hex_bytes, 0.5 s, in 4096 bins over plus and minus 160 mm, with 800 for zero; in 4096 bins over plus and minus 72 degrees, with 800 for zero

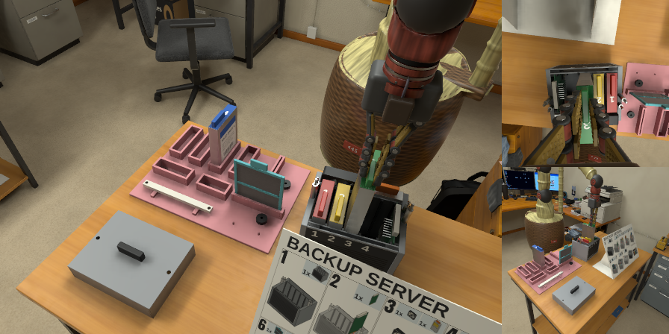R 209 445 427, 0 100 -1, -95 0 32, 9. Camera 737, 1 72 69, 100 -2 0

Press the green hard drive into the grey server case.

802803BBE800800800FFF
